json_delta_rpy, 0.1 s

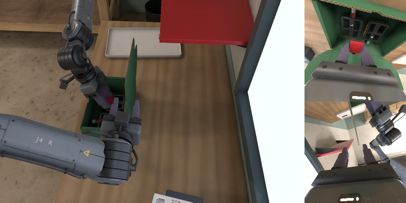R 412 -211 288, -11 97 -20, -99 -9 9, 45. L 300 -66 117, 40 4 -91, -9 100 0, 37. Base. Camera 568 -713 937, -11 63 -77, 99 17 0

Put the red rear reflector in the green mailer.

{"left": {"position": {"x": 0.3, "y": -3.1, "z": -0.3}, "rotation": {"roll": 0.2, "pitch": 0.0, "yaw": -0.2}, "grip": 0.34}}
